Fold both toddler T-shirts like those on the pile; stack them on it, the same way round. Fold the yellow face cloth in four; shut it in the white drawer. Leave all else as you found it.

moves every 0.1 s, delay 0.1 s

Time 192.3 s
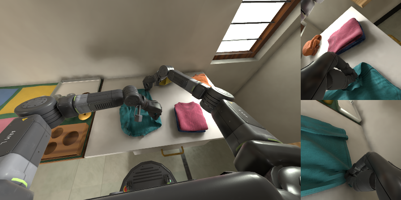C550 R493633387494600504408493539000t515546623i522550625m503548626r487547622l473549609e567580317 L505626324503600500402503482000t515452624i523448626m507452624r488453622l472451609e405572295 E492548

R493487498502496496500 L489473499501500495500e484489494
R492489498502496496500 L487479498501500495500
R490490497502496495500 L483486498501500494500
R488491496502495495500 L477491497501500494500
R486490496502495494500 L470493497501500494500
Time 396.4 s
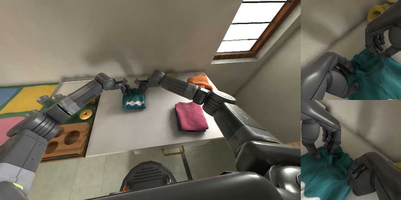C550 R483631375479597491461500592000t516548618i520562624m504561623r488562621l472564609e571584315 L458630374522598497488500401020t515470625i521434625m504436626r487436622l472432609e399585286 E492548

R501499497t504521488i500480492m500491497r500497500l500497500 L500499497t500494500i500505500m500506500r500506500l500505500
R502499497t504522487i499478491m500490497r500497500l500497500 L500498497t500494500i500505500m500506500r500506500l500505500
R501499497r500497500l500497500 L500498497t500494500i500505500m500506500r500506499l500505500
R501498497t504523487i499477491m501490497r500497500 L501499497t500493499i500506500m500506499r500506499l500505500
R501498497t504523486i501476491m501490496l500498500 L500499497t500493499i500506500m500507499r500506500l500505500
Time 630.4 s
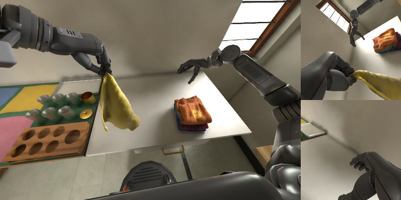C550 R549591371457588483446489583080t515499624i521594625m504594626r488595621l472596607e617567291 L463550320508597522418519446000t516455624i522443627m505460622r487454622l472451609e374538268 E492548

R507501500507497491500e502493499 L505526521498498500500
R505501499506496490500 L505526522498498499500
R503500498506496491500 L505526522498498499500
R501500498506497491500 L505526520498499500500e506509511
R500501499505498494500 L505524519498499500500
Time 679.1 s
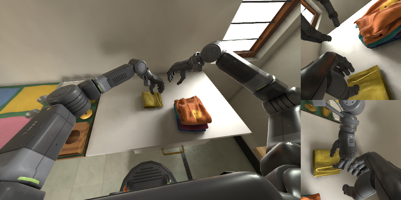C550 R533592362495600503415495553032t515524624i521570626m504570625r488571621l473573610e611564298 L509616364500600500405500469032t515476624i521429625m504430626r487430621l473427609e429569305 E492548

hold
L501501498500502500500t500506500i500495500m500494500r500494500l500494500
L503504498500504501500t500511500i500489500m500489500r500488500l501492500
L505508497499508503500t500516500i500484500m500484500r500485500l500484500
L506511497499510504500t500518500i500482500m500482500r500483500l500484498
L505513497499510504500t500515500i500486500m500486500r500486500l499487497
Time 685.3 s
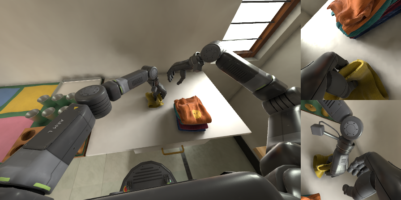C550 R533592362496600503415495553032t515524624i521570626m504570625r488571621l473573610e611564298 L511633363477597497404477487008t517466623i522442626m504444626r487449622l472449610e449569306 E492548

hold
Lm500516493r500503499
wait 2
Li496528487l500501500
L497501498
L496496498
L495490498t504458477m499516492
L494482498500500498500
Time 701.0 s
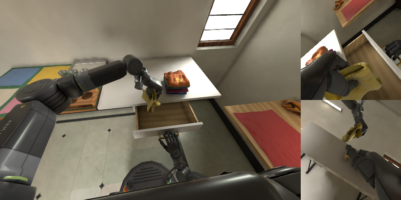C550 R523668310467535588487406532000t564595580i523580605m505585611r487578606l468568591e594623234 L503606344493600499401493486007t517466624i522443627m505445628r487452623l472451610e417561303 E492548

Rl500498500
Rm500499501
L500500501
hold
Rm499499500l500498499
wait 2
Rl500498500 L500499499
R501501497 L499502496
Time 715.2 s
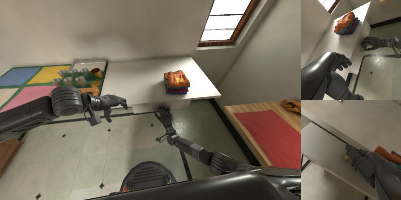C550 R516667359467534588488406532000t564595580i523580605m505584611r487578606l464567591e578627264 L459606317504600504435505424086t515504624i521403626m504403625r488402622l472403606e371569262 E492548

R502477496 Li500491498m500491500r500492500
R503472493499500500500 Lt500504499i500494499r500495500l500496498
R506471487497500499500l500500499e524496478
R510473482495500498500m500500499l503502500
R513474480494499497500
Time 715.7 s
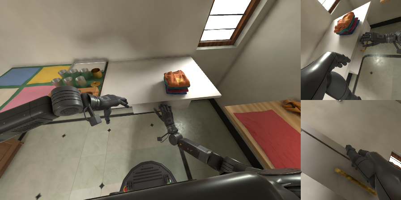C550 R519654354468539586486408536000t564595580i523580605m505584611r487578606l465567591e589625256 L459606317504600504435505424096t515512623i521394624m504394625r488393622l472395602e371569262 E492548

R514474482493498497500 L500499500500499501500
R514475483492497496500l501500500
R515475484491496496500l501500500 L500500499500499500500
R516475485490495495500 L500500499500498500500
R517476486491495495500 L499499498
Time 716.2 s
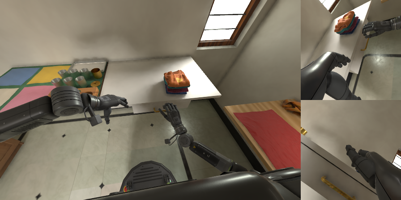C550 R526643346467554578478416549000t564595580i523580605m505584611r487578606l468569591e603618244 L459606317503600504436505423096t515512623i521394624m504394625r488393622l472395602e371569263 E492548

R518476486491495495500 L499499498500499500500
R520475486491496496500 L498499499500499500500
R521475487490496496500 L498500499500498500500
R521477488490496495500 L498500498
R522478490490495495500 L498500498500499500500
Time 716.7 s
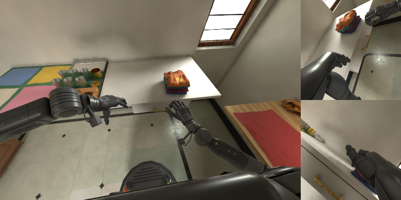C550 R536631338466568565467427559000t564595580i523580605m505584611r487578606l468569591e620600244 L458605316503600504438505422096t515512623i521394624m504394625r488393622l472395602e371569262 E492548

R524478490490496495500 L498500498500499500500
R526478491490496495500 L498499497500498500500
R525479491490496495500 L498499497
R521482493492497496500 L498500497
R515487496494497497500 L498500498
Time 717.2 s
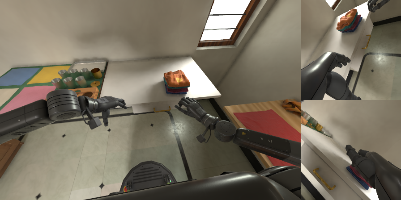C550 R548621333468580551457440568000t564595580i523580605m505584611r487578606l468569591e633565253 L457605315503600504440505420096t515512623i521394624m504394625r488393622l472395602e370569260 E492548

R507493499 L498500499500499500500
hold
R500499500
hold
hold
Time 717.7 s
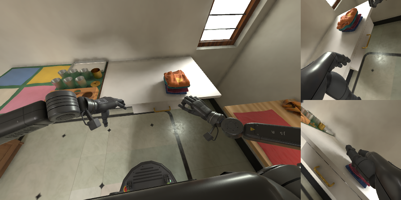C550 R550620332468582548455442568000t564595580i523580605m505584611r487578606l468569591e634555258 L457606314503600504441505420096t515512623i521394624m504394625r488393622l472395602e370569260 E492548

hold
Rt503497502i500501503m500500501
Rt512477515i499507512m500504504r500502503l500500501
Rt505445534i498517519m499511510r500509509l501506508
Rt476418542i498523515m499518512r501519514l502519514
Rt446416530i498514508m499517509r501523512l503531511
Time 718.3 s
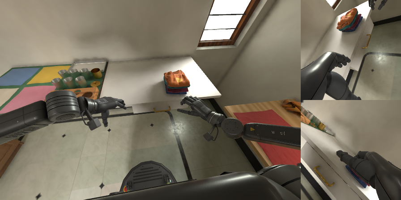C550 R550620332469582548455442568033t571548611i522598623m504595620r487588615l469576600e634555257 L457605314503600504441505420096t515512623i521394624m504394625r488393622l472395602e370569260 E492548

Rt450442513i499505502m500510505r501519507l503529502
Rt465468499i500502500m500505502l503514498
Rt485487497l501503499
Rl501501499
Rt497498499l500502499
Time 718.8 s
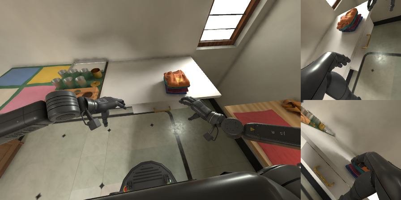C550 R550620332469582548455442568096t516488623i521605624m504607625r488607622l472603603e634555257 L457605314503600504441505420096t515512623i521394624m504394625r488393622l472395602e370569260 E492548

hold
hold
hold
hold
hold
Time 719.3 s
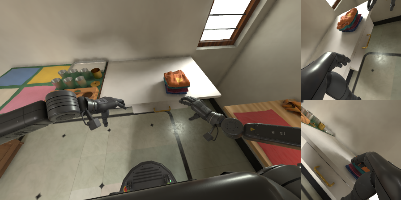C550 R550620332469582548455442568096t515488623i521605624m504607625r488607622l472604602e634555257 L457605314503600504440505420096t515512623i521394624m504394625r488393622l472395602e370569260 E492548

hold
hold
hold
hold
hold
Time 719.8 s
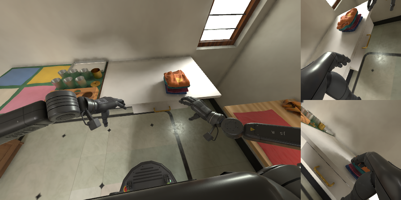C550 R550620332469582548455442568096t515488623i521605624m504607625r488607622l472604602e634555257 L457605314503600504440505420096t515512623i521394624m504394625r488393622l472395602e370569260 E492548

done
